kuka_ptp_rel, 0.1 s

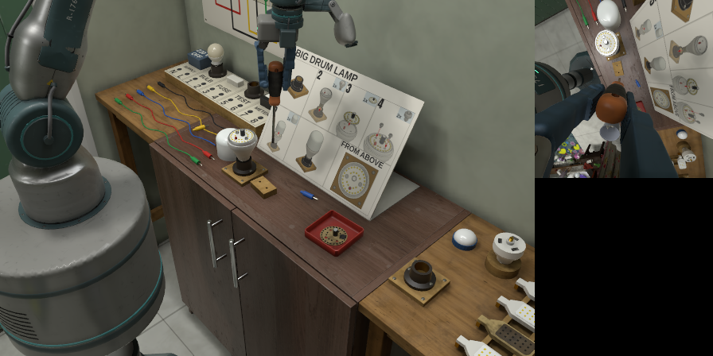R joints 30 24 102 1 59 118, 473 -252 304, -7 5 -100, 52 -85 -8, 31. Torso joints 263. Base. Camera -466 -731 863, 69 39 -62, 46 -88 -4

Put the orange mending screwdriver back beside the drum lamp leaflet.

PTP_REL {A1 2.04, A2 2.61, A3 -3.29, A4 -0.97, A5 2.42, A6 2.62}
GRIP(21.5)
